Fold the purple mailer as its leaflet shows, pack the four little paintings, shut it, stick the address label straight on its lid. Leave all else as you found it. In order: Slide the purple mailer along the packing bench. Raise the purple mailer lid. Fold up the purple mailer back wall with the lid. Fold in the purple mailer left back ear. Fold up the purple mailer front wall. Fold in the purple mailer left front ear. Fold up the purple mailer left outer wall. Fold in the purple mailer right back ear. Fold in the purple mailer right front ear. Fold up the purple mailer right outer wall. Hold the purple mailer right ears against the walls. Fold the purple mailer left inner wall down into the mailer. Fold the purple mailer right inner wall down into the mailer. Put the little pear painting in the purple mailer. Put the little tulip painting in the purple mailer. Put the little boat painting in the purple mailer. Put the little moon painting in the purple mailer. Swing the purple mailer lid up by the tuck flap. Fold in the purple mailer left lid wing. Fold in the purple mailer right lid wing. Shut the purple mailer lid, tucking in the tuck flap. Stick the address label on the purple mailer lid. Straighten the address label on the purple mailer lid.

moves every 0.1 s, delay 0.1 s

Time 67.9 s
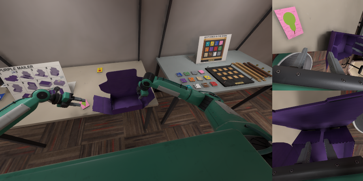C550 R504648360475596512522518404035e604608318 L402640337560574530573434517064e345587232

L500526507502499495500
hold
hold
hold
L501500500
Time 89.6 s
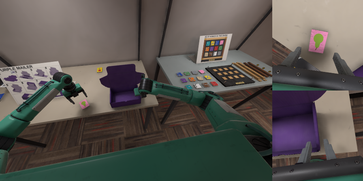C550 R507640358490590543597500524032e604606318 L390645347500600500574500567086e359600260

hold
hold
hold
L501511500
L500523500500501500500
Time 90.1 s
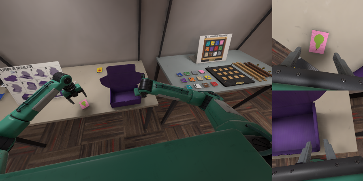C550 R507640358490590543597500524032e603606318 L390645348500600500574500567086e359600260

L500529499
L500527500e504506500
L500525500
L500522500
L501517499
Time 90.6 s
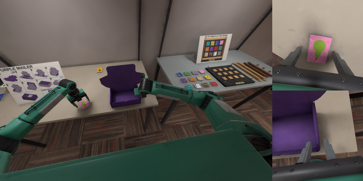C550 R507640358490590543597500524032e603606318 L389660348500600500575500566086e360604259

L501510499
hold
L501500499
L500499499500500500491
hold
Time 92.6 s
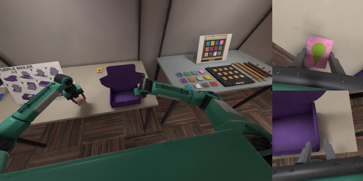C550 R507640358490590543597500524032e603606318 L390647348500600501575499566057e359601260

hold
hold
R518496506 L520492496500505500500
R537493513 L539486492500510500500
R547492516 L548482490500512501500
R546493515 L548483490500511500500
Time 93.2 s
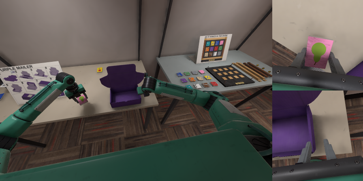C550 R515638361490590543597499524032e611603316 L398644346500600500579499561057e360601262

R544493516 L547485493500511500500e513502520
R541494516 L547487497500511500500e513495526
R526496509 L546491505500511500500e516492531
R510498502 L546495512499511499500e523496534
L545498517499511499500
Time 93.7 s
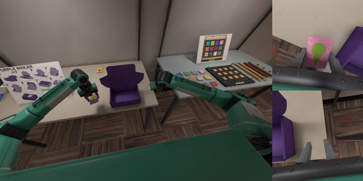C550 R535636369490590543597500524032e626595308 L423637345499600501590500543057e366600274

L544499519500511500500
L545500519501512500500
L546500519501511500500
L545502519501508500500
L542506518501505500500
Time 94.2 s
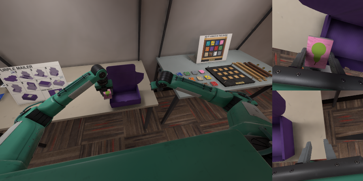C550 R535636369490590543597500524032e626595308 L447637356500600499597500523057e383601291

L533520512
L521535507
L510545503e512515496
L502545500e506514493
L499535498
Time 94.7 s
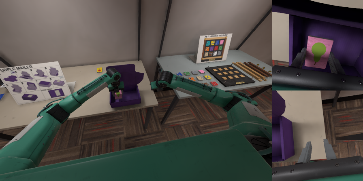C550 R535636369490590543597500524032e626595308 L462651362499600500598501519057e397606297

L499522498
L499512499
L499507499
L499503499
L499500499500500499514
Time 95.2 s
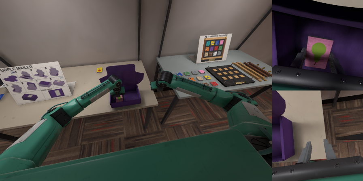C550 R535636369490590543597500524032e626595308 L462663362500600500598500519057e398610294

hold
hold
hold
L500497499
L500485499
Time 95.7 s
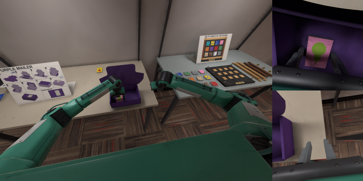C550 R535636369490590543597500524032e626595308 L462663362500600500598500519071e398610294

L500471499
L499464499
L499466499
L499479499
L499492499
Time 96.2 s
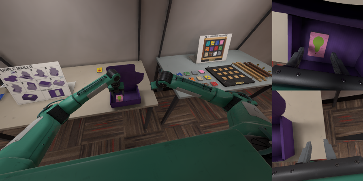C550 R535636369490590543597500524032e626595308 L462648362501600500598499519071e397606296

hold
hold
R507496479494500499500 L492482499501500501500
R515494459489501498500 L483466498503500501500e484484501
R519493450488502497500 L467472496504499501500
R519493449487502497540 L453490495503499500515
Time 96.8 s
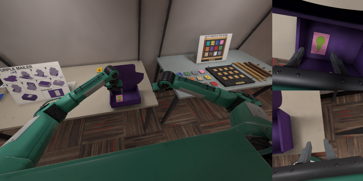C550 R538635360491593536597500523032e629593305 L459641362500600502598500519071e393602297

R518493450486501497540e516487489 L446502495503500500500
R518493450486501497540e516486488 L446505495503500500500
R519493450487502497529e515487486 L447504495503499501500
R519493449487502497500 L448504495503499501500
R519493449486501497500 L448505495503500501500
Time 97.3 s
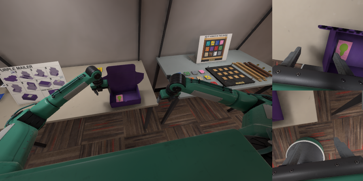C550 R549631334497599514598500520086e639586298 L432640360499600508598500520086e375600284

R517493453487501497500 L447505495503500501500
R510496470492501498500 L447504495503499501500
R504498488 L447504495504499500500e476490473
L447504496504500500500e477489473
R500499500499500500500 L451505495503500501500e482491476
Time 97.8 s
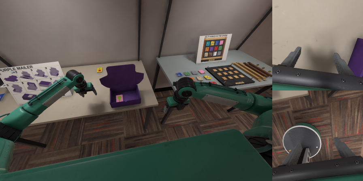C550 R556629317501600498598500519086e645581292 L404643357497599514598500521086e360596269

L469502496
hold
L500499500
hold
hold
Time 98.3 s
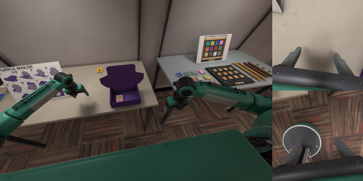C550 R556629317501600497598500519086e645581292 L390644356497599517598500520086e355593262

B505500500
B516500500
B528501500
B538501501
B547502501
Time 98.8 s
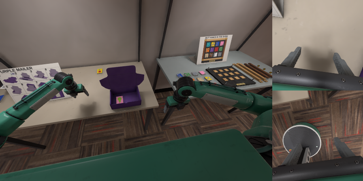C550 R556629318501600497598500519086e644582294 L390644357496598517598500521086e355594264

B553502501
B556502501
R500499498 L500499498 B556502502
B554502501
B550502501
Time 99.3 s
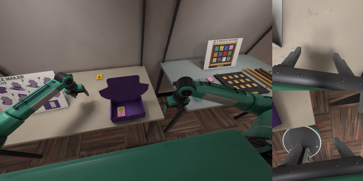C550 R556629317501600497598500519086e645582292 L390644356497599517598500521086e355593262

B544502501
B535501501
B524501500
B513500500
hold
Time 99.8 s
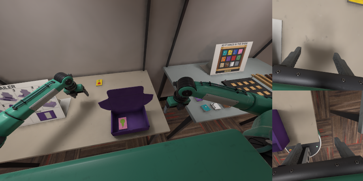C550 R556629316501600496598500519086e645581290 L390644355497599516598500521086e355593260

hold
hold
hold
L501500504
L506499520
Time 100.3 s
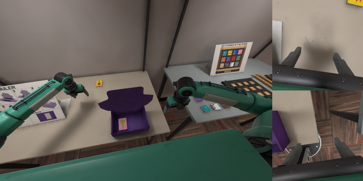C550 R556629317501600497598500519086e645582292 L390644356497599517598500521086e355593262

L511499537
L515500547
L515500549
L515499548
R500499498 L514499547501499500500
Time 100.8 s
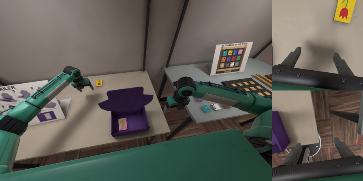C550 R556629317501600497598500519086e645581292 L395645375497599516598500521086e366595278

L514499547
L514499547
L514499548
L513499546
L508498528
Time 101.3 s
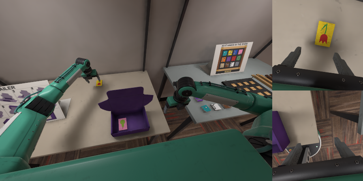C550 R556629317501600497598500519086e645581291 L403645401497599516598499521086e388591300

L503498508
hold
hold
hold
hold
